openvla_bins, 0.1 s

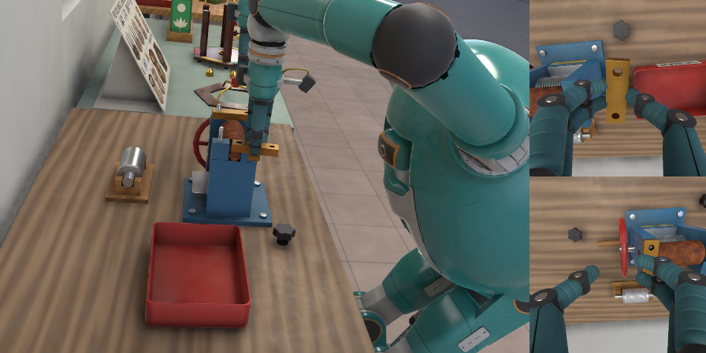R -40 -209 1215, -12 90 42, 10 43 -90, 42, tips 0 -30 145, 12 29 147, -12 29 147. L -15 -56 1027, -12 88 46, -4 46 -89, 17, tips 0 16 145, 12 -18 146, -12 -18 146. Base. Camera 590, 12 -89 -44

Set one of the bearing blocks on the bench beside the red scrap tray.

125 138 120 127 127 129 85 128 128 128 128 128 128 128 128 128 135 147 121 127 141 133 6 128 128 128 128 128 128 128 128 128 128 128 128
